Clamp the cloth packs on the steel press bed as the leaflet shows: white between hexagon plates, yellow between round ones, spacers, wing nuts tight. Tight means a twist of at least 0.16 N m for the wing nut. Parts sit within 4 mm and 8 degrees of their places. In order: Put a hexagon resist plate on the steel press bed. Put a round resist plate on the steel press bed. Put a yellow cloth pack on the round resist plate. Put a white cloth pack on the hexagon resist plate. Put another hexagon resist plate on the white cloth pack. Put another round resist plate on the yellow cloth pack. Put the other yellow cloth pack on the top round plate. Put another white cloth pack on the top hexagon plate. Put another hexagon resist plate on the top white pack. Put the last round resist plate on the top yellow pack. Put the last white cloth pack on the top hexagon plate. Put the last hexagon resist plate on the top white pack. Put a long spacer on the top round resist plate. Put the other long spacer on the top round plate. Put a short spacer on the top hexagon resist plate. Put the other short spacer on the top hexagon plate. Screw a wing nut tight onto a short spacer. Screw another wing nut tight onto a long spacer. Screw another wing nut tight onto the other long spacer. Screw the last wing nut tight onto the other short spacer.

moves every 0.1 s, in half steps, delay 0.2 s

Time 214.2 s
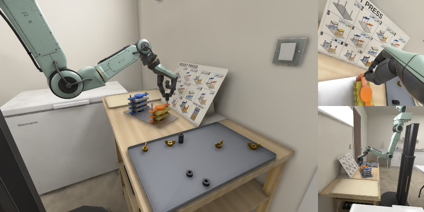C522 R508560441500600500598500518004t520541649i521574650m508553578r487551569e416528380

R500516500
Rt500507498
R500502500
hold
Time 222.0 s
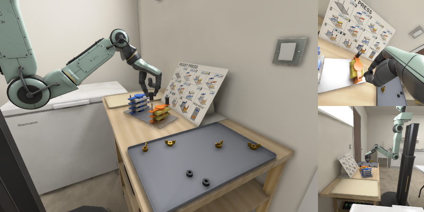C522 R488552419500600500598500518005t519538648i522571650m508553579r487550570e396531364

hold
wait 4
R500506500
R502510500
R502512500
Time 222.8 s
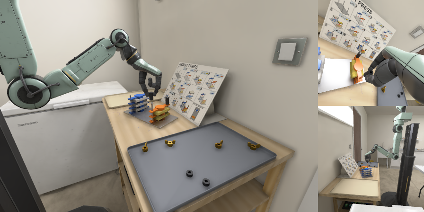C522 R488552420500600500598500518005t519538648i522571650m508553579r487550570e396531364

R502510500
R500508500
R500506500
R500506500t502507499m500501499r500501500
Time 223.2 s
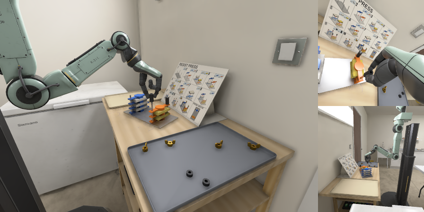C522 R489554420500600500598500518005t519538648i522571650m508553579r487550570e396531364

R500506500
hold
hold
hold
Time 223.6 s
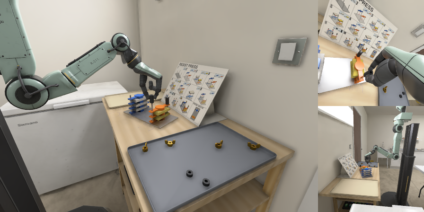C522 R489555420500600500598500518005t520538649i522571650m508554578r487551569e395531364

R498520500
R500540498
R500544498
R500534500
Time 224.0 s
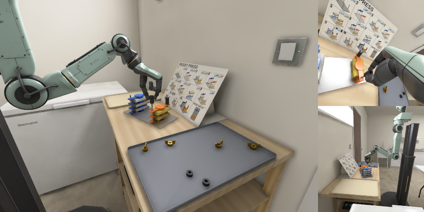C522 R489557420500600500598500518005t520538649i522571650m508554578r487551569e395531363

R500524500
R500516500
hold
R500502500
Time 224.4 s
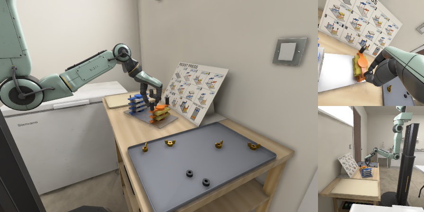C522 R489565420500600500598500518005t520538649i522571650m508554578r487551570e393531362

hold
hold
Ri500494499
Rt501502500i499501501
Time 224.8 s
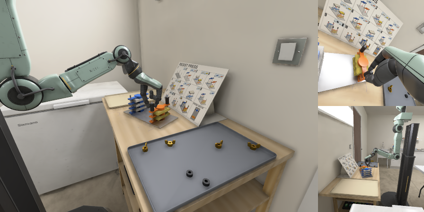C522 R489566420500600500598500518005t520538649i522571650m508554578r487551570e392531361

Rt500486503i498517503m500500502r500500501
Rt499466502i497540501m500499506r500499504
Rt499457499i497547497m500499509r500499507
Rt500466497i500533496m500500504r500499507
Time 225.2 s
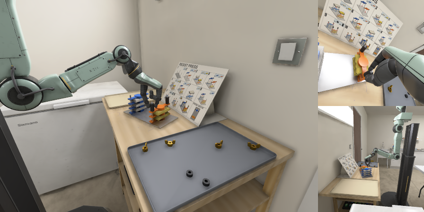C522 R489566420500600500598500518010t520536650i521575652m508554578r487551570e392531361

Ri502517496m500500506r500499506
Rt500490498
Rr500499502
R500498500t500502500i500495501
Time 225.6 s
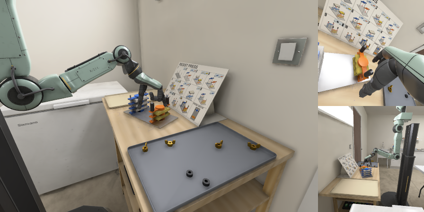C522 R489566420500600500598500518074t519494649i519621649m508553585r487549577e392531361

R501474496t500507501i499491502
R502446490t500510501i499489501
R515446458t500511500i500489500
R528462422t500511500i500489500
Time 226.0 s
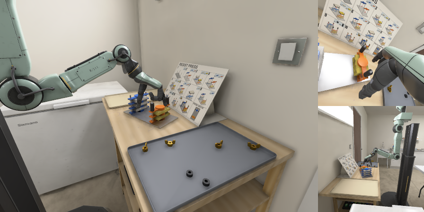C522 R489564419500600500598500518075t520492648i520619650m508553589r487548580e393531362

R534484403t500510500i500490500
R537502399t500509499i500490494
R537514399t500510493i501489488
R534524401t501511486i502490484
